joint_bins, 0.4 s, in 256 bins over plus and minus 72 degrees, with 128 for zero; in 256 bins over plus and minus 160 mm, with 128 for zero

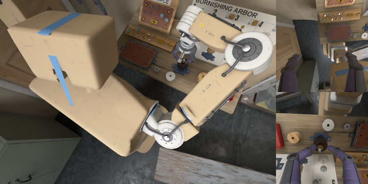R joints 123 18 -115 105 -69 26 81, 380 -170 134, -1 1 -100, -6 100 1, 30, tips 0 -24 146, 0 23 146. L joints 167 22 -132 100 -83 64 -126, 309 269 358, 0 0 -100, 0 -100 0, 126, tips 0 75 146, 0 -74 147. Torso joints 482. Base. Camera -3 -258 848, 16 26 -95, 53 -84 -14

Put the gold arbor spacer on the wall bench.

122 128 125 124 130 123 124 65 128 126 129 128 131 130 128 128 128 128 128 128 128 255 128 128 128 128 128 128 128 128 128 128
